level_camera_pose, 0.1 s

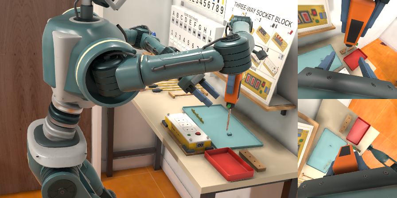R 304 482 1272, 0 100 0, -42 0 -91, 42. L 248 537 1299, 75 56 -35, -43 1 -90, 72. Base. Camera 732, 2 39 92, 100 -6 0
R576621568500600500458500409042 L562634575575556465457501410072 B500500500

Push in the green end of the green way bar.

R576620568500600500458500409029 L570634571575556465457501410072
